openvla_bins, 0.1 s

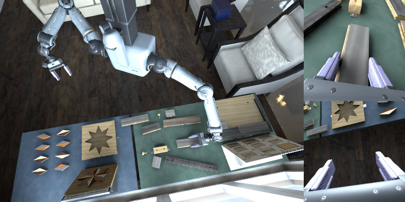R -660 -188 1194, 33 77 54, -94 32 12, 94. L 319 328 1276, -76 36 54, -15 -90 40, 63. Base. Camera 1331, -4 -41 -91

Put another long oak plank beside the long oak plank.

128 128 128 128 128 128 255 129 122 117 127 127 124 143 128 128 128
